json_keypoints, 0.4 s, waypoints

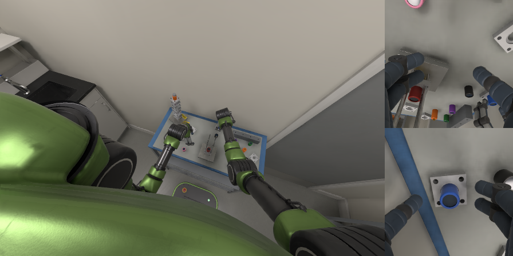R 642 -7 59, 0 0 -100, -99 14 0, 62, tips 0 -41 145, 12 39 146, -12 39 147. L 439 155 115, 9 -30 -95, 96 28 0, 58, tips 0 38 145, 12 -37 147, -12 -37 146. Base. Camera 95 24 910, 46 17 -87, 34 -94 0
{"right": {"points": [642.3, -6.6, 179.4, 682.5, -12.3, 59.3, 601.2, -0.8, 59.6], "thumb": [0.0, -40.6, 145.4], "index": [11.5, 38.5, 146.4], "middle": [-11.5, 38.6, 146.5]}, "left": {"points": [429.0, 190.9, 228.7, 476.5, 165.9, 114.6, 401.9, 144.1, 114.8], "thumb": [0.0, 37.9, 145.2], "index": [11.5, -36.8, 146.6], "middle": [-11.5, -36.9, 146.4]}, "base": [0.0, 0.0, 0.000]}

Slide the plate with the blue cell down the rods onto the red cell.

{"right": {"points": [641.4, -6.6, 146.3, 681.7, -12.2, 26.2, 600.4, -0.8, 26.4], "thumb": [0.0, -40.4, 145.4], "index": [11.5, 38.7, 146.4], "middle": [-11.5, 39.1, 146.5]}, "left": {"points": [429.2, 190.7, 228.7, 476.9, 165.8, 114.5, 401.9, 143.9, 114.7], "thumb": [0.0, 37.3, 145.2], "index": [11.5, -36.9, 146.6], "middle": [-11.5, -37.4, 146.4]}}
